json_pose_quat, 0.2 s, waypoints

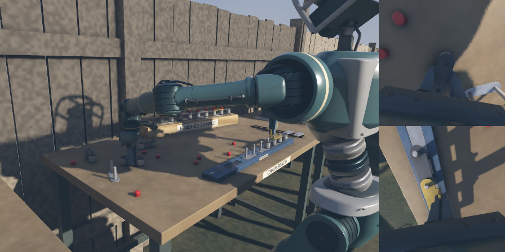R 413 -265 72, 0 -1 -100, 98 17 -1, 4. L 569 405 21, 0 -1 -100, -72 70 0, 30. Base. Camera -334 850 417, 76 -60 -25, -62 -79 3
{"right": {"position": [0.413, -0.265, 0.072], "rotation": [0.000, 0.643, 0.766, -0.004], "gripper": 0.004}, "left": {"position": [0.569, 0.405, 0.021], "rotation": [0.002, 0.390, -0.921, 0.003], "gripper": 0.030}, "base": [0.000, 0.000, 0.000]}

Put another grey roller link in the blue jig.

{"right": {"position": [0.413, -0.265, 0.071], "gripper": 0.022}, "left": {"position": [0.567, 0.399, 0.041], "rotation": [0.001, 0.393, -0.919, 0.001], "gripper": 0.000}}
